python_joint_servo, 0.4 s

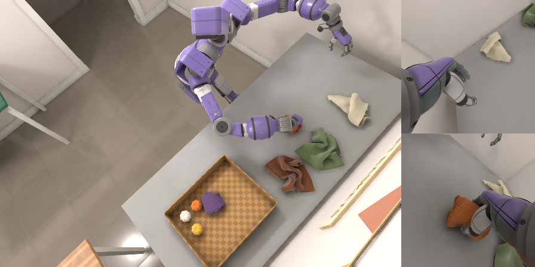R joints 89 35 -65 77 89 -62 -44, 574 -96 19, 0 0 -100, 27 96 0, 28, tips 15 26 124, 21 69 125, 4 69 125, -12 65 122. L joints 93 62 -52 86 71 -66 9, 607 364 152, 0 0 -100, -99 17 0, 52, tips 14 -13 124, 21 -80 125, 4 -80 126, -13 -81 122. Torso joints 386. Base. Camera 696 -747 1311, -38 26 -89, 82 54 -19
right.servo_j([1.561, 0.615, -1.131, 1.351, 1.562, -1.088, -0.765])
right.gripper.move(0.028)
right.move_thumb(0.015, 0.026, 0.124)
right.move_index(0.021, 0.069, 0.125)
right.move_middle(0.004, 0.069, 0.125)
right.move_ring(-0.012, 0.065, 0.122)
left.servo_j([1.619, 1.089, -0.905, 1.507, 1.239, -1.156, 0.160])
left.gripper.move(0.052)
left.move_thumb(0.014, -0.013, 0.124)
left.move_index(0.021, -0.080, 0.125)
left.move_middle(0.004, -0.080, 0.126)
left.move_ring(-0.013, -0.081, 0.122)
torso.move(0.386)
base.move(0.000, 0.000, 0.000)

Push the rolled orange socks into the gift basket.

right.servo_j([1.617, 0.642, -1.147, 1.399, 1.582, -1.110, -0.708])
right.gripper.move(0.027)
right.move_thumb(0.015, 0.026, 0.125)
right.move_index(0.021, 0.068, 0.125)
left.servo_j([1.621, 1.090, -0.904, 1.508, 1.240, -1.158, 0.160])
left.move_thumb(0.015, -0.014, 0.124)
left.move_ring(-0.013, -0.080, 0.122)
